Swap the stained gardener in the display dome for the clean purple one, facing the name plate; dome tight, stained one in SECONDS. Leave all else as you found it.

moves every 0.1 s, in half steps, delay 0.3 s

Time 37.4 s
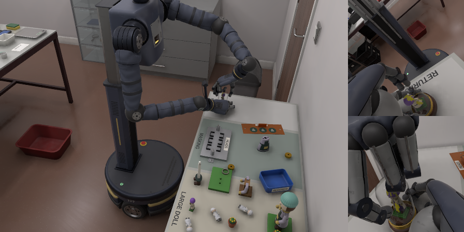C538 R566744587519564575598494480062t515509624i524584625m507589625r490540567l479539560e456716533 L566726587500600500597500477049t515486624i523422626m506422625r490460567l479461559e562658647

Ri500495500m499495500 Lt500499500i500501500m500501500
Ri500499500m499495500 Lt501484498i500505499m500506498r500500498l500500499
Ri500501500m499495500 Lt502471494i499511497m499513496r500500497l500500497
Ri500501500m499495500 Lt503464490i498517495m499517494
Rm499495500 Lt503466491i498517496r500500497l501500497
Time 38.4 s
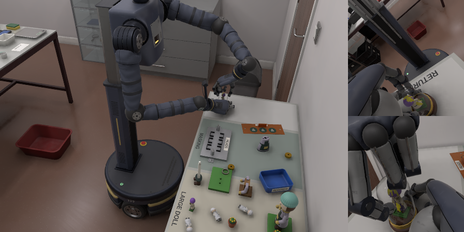C538 R566744587519564575598494480059t515508624i524579626m507585626r490540567l479539560e456716533 L566726587500600500597500477042t516483624i524426625m506425625r490460562l479461555e562658647

hold
Rm499494500
Rm499494500 Lr499499499l500499499
hold
Rm499494499
Rm499494499 Lt503465490r500499499l500499499
Rm499494499
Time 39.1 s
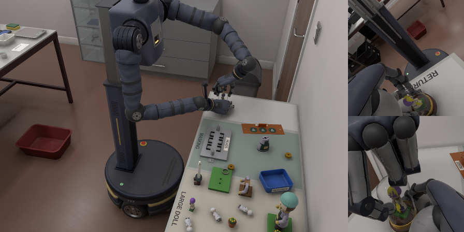C538 R566744587519564575598494480057t515508624i524579626m507581626r490540567l479539560e456716533 L566726587500600500597500477042t515483624i524426625m506425625r490460558l479460552e562658647

hold
Rm499495500 Lt504465490r500499499
Rt500507500i500497500m499497499r500500499
Rt501520498i499490499m499491498r500500497l500500498
Rt502532494i498485497m499485495
Rt502534493i498484497m498481495r500500497l501500497 L500498500500498500500
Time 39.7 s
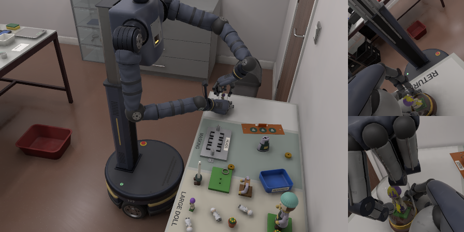C538 R566744587519564575598494480055t515509624i524579626m507579626r490540566l479539560e456716533 L566726587500600500597500477042t515483624i524426625m506425625r490458556l478458551e562658647

Rt502535492i498482496m498479494r500500497 L500496500500488500500
Rr500500497l501501498 L499494501500474500500
Rr500500497l500500498 L500494500500456500500
Rr500500497l500500498 L500494500500438500500
L500494500500420500500t510465490m499519494r500499500e498504575
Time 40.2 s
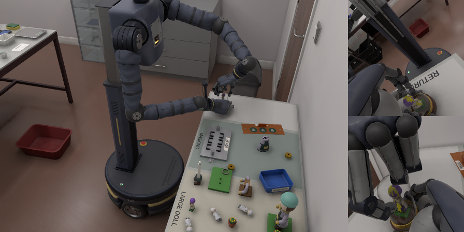C538 R566744587519564575598494481049t515513624i524575625m507578625r490540562l479540557e456716533 L566726587500600500599500483042t514483624i524427625m506425625r490458556l478458551e562658648

Rt505534492r500501497l500501498 L500496500500406500500
L500494500499398499500t512465490
L501496501499398499500e484496595
Rt503535491r499501499l500501498 L501496501499404499500
L501496501499408499500
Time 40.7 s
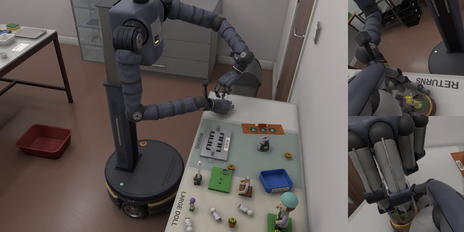C538 R566744587518564575598494481049t515513624i524575625m506578625r491541558l479541553e456715532 L565726587500600501580499560042t515484625i524427625m507426625r490457556l478458551e560661670

L499498501500416500500
Rt501535491r500501499 L499498501500426500500
L499498501501432499500
L497498503501432499500
L499498501501430499500t503464489m499517495
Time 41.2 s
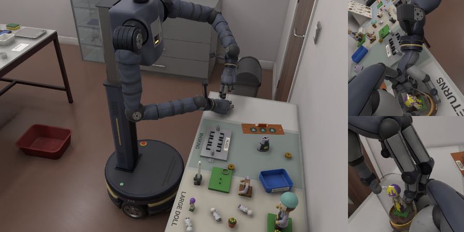C538 R566744587519564575598494481049t516513624i524575625m506577625r490542557l478542551e456715533 L566726587499600500516500599042t517484625i524427625m507426625r490457556l478458551e557658685

L499498501501426499500
L497498500501414499500
L500498500501404499500
L500496500501400499500
L500496500503400500500
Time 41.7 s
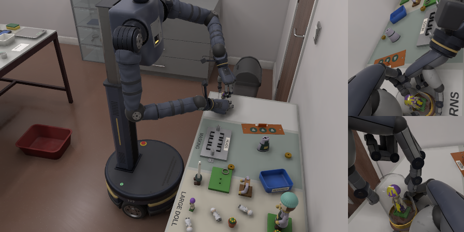C538 R566744587519564575598494481049t516512624i524575625m506577625r490542556l478542551e456716533 L565726587499600499442500582042t517483625i524426626m506425626r490457556l478458551e552667688

L499498499503400500500e493554409
L499496499503410497500t502465490i498519495m500518494
Rt501536491m500481495r500501500 L499496499503446497500
hold
hold
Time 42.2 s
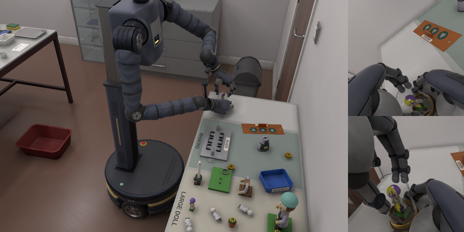C538 R566744587519564575598494481049t516512624i524575625m506577625r490542556l478542551e456716533 L566725587500600499400500503042t517483624i524426626m506425626r490457556l478458551e549683670

Lt502467491i497518496m499517495
Rt501531493i498486497m499484496 Lt501484497i499509498m500508498
Rt500528495i498488498m499486497 L500496497503504500500t500501500i501500500m501500500
Rt500525495i498489498m499487497 L499496499500510500500t500502500i501499500m500499500
Rt500523496i499490498 L499496499500522500500t500502500i500497500m500497500
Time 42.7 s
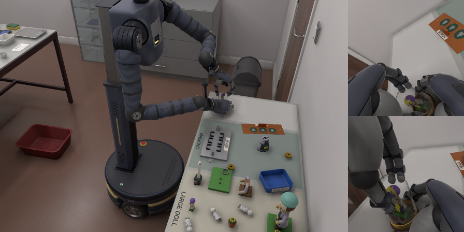C538 R566744587519564575598494481049t515512624i524575625m507577625r490543556l478542551e456716533 L566725587500600499400500496043t516483625i524426626m506425626r490457556l478458551e548684667

Rt500522497i499491499m499488498 L500498500500556500500t499503500i499497500m500496500e512468552
Rt500521497m499489498 L500502500500592500500t499507499i499492499m500492499r500501502l500501502
L500502503500606500500m500493499r500503504l500501503
Rt501520497i498492498 L500502503499608501500t499504500i500495500r500502506l501502506e510434574
L499502501500600503500t499500500r500501503l500500504
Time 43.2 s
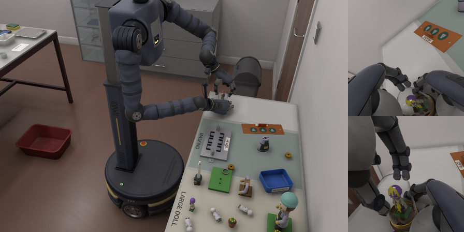C538 R566744587519564575598494481049t515512624i524575625m507577626r490543556l478542551e456716533 L566725587500600500404500528051t517487625i524422626m507421626r490457556l478458551e550681672

L500500500499592501500r500500502l500500502e521426527
Ri499492499 L500500500499584501500r500500502l500500502
Rt501519498 L504500502499574501500
Rm499490498 L504502502499566501500r500500502
L503500500499566501500r500500502l500500501
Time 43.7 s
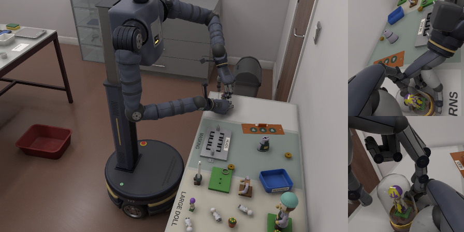C538 R566744587519564575598494481050t515512624i524575625m507577625r490543556l478542551e456716533 L565725587500600501467499594062t515492624i524415626m507415625r490460562l478460556e554663688

L501500499500568500500r500500502l500500501
L501500499500572500500r500500502e505526466
L500500500499578501500e501544456
L500502500499592501500l501501501
L500502500500604500500
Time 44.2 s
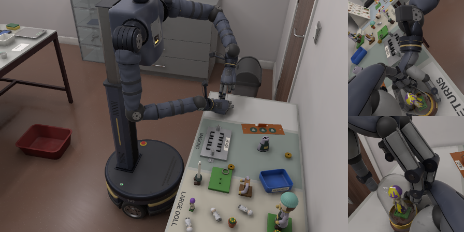C538 R566744587519564575598494481050t515511624i524575625m507577625r490543556l478542551e456716533 L566725587501600501531499595062t515492624i524415626m507415625r490460565l478460559e559655684

L500500497500608500500
L500500497501608499500e514490396
L500502500501610499500e511476396
L503502500501596499500
L503500500501554499500
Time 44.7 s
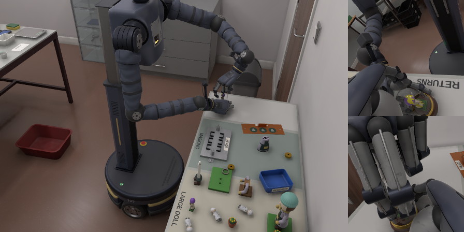C538 R566744587519564575598494481050t515511624i524575625m507577625r490543556l478542551e456715533 L565725587499600499595501532062t515492624i524415626m507415625r490460566l479461560e561662665

hold
L503500503
hold
hold
Rt502519498m499489498
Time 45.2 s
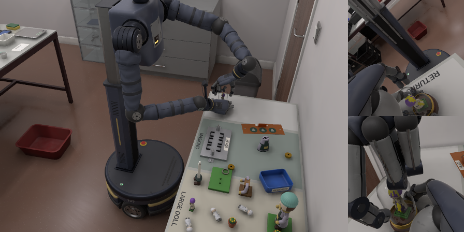C538 R566744587519564575598494481050t515511624i524575625m507577625r490543556l478542551e456716533 L565725587500600500597500477062t515492624i524415626m507415625r490460566l479461560e562658648

L501502499
hold
hold
Lt500497500i500501500m500502500
Lt500494500i500505500m500505500
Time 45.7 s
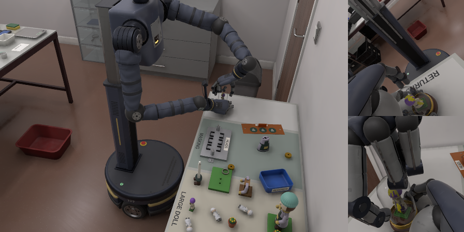C538 R566744587519564575598494481050t515511624i524575625m507577625r490543556l478542551e456716533 L565725587500600500597500477062t515492624i524415626m507415625r490460566l479461560e562658647

hold
Lt500495500i500505500m500505500
Lt500496500i500505500m500505500
Lt500496500i500505500m500505500
Li500506500m500505500
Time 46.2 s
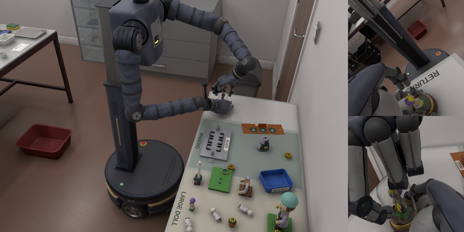C538 R566744587519564575598494481050t515511624i524575625m507577625r490543556l478542551e456716533 L565725587500600500597500477052t515487624i524420626m507419625r490460566l479461560e562658647

Lt500499500i500501500m500501500
Lt500487499i499506499m500505499r500500498l500500499
Lt501476496i499510498m499510497r500500497l500500497
Lt502471493i498514497m499513496l501500497
L501500499500470500500m500513496r500500497e502498523
L500500500500430500500t502471492i498516496m500516495r500500497l501499497
L501500501500408500500m500516496
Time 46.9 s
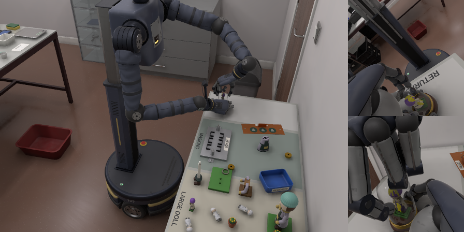C538 R566744587519564575598494481050t515511624i524575625m507577625r490543556l478542551e456716533 L565725587500600500597500477043t515483624i524425626m506424625r490460564l479461558e562658647

L501500501500402500500r500500497l500500498e495506593
L500500500500400500500t503471492i498516497r499500497l500500498
L501500499499400499500
L503500500497404500500e483492586
L501500501497410500500r500499498l500499499
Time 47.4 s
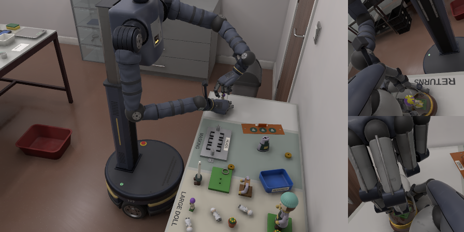C538 R566744587519564575598494481050t515511624i524575625m507577626r490543556l478542551e456716533 L565725587500600501588499548043t514482624i524425625m506424625r491460560l479461554e561660668

L501502501500416500500
L500502500500424500500
L500502500500430500500r500499499l500499499e490498528
L500502500500432500500
L500502500500430500500
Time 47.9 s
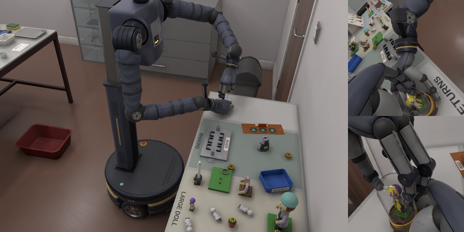C538 R566744587519564575598494481050t516511624i524575625m507577626r490543556l478542551e456716533 L566725587500600500528500596042t515482624i524425625m506424625r490459557l479459552e558657684

L503500500500428500500r500498499
L503500500500420500500
L503500500500408500500
L503500500500400500500
L501502499500400500500
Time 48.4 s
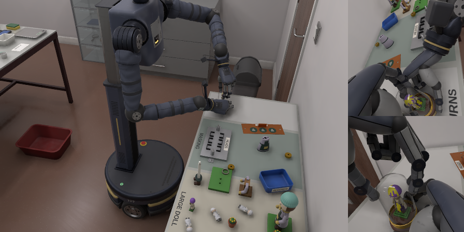C538 R566744587519564575598494481050t515511624i524575625m507577626r490543556l478542551e456716533 L565725587500600500455500590042t515482624i524425625m506424625r490458556l478458551e553665688

L501502499501400499500e493554418
L503500500503400500500
L501500499503430500500
L500500500503472500500
L501500501501494499500
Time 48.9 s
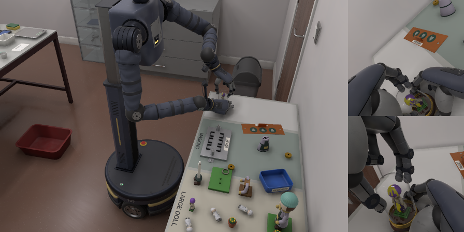C538 R566744587519564575598494481050t515511624i524575625m507577626r490543556l478542551e456716533 L565725587500600499402500517042t515482624i524425626m506424625r490457556l478458551e550681670

Lt504471492
Lt504473493i498514497m500514496
Lt502488498i499506499m500506498
L500500500500504500500t499500500i500499500m500499500
L500500500500510500500t499501500i500498500m500498500
